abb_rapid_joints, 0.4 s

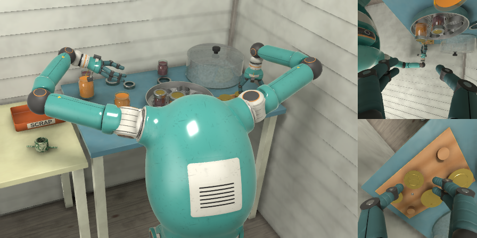R joints 120 100 -95 103 104 -82 -38, 479 -420 70, 0 0 -100, 43 90 0, 59, tips 0 -38 145, 12 39 146, -12 39 147. L joints 78 95 -39 97 -16 74 15, 464 214 248, -10 -93 -35, 99 -10 -1, 77, tips 0 48 146, 12 -47 147, -12 -46 146. Torso joints 373. Base. Camera -1109 402 1058, 80 -23 -55, -25 -97 5
T_ROB_R: MoveAbsJ [120.4,100.2,-95.0,102.6,104.1,-81.7,-38.2], vmax, fine, tool0;
T_ROB_R: g_MoveTo 59.2;
T_ROB_R: Set_thumb [0.0,-37.5,144.9];
T_ROB_R: Set_index [11.5,38.5,146.4];
T_ROB_R: Set_middle [-11.5,39.0,146.5];
T_ROB_L: MoveAbsJ [77.5,94.8,-38.6,97.4,-15.7,74.3,15.1], vmax, fine, tool0;
T_ROB_L: g_MoveTo 77.0;
T_ROB_L: Set_thumb [0.0,47.7,145.6];
T_ROB_L: Set_index [11.5,-46.5,146.9];
T_ROB_L: Set_middle [-11.5,-46.2,146.4];
Set_torso [373.4];
Set_base [0.0,0.0,0.0];

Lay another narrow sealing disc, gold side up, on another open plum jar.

T_ROB_R: MoveAbsJ [116.2,100.3,-96.3,102.5,102.6,-76.6,-39.6], vmax, fine, tool0;
T_ROB_R: g_MoveTo 64.3;
T_ROB_R: Set_thumb [0.0,-41.0,145.2];
T_ROB_R: Set_index [11.5,39.9,146.8];
T_ROB_R: Set_middle [-11.5,40.4,146.5];
T_ROB_L: g_MoveTo 77.1;
T_ROB_L: Set_thumb [0.0,48.1,144.9];
T_ROB_L: Set_middle [-11.5,-46.4,146.8];
Set_base [0.0,0.1,0.0];
